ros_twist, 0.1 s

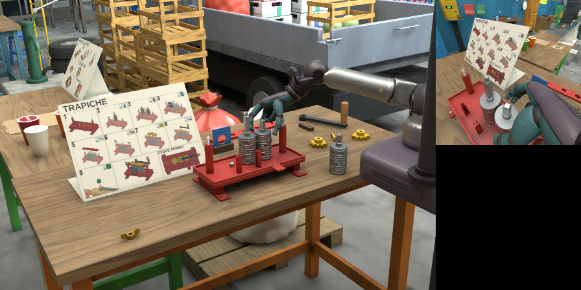R 517 203 148, -23 51 -83, 90 43 1, 69, tips 15 5 124, 24 89 125, 6 89 126, -10 40 66, -21 39 59. Base. Camera -736 1049 707, 81 -44 -37, -49 -87 -5

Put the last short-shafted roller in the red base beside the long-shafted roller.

twist: {linear: {x: -0.063, y: -0.085, z: 0.157}, angular: {x: -0.43, y: -0.18, z: -0.09}}
gripper: {position: 0.072}
thumb: {thumb_x: 0.000, thumb_y: 0.000, thumb_z: 0.000}
index: {index_x: 0.000, index_y: 0.000, index_z: 0.000}
middle: {middle_x: 0.000, middle_y: 0.000, middle_z: 0.000}
ring: {ring_x: 0.000, ring_y: 0.000, ring_z: 0.000}
little: {little_x: 0.000, little_y: 0.000, little_z: 0.000}
cmd_vel: {linear: {x: 0.000, y: 0.000}, angular: {z: 0.00}}
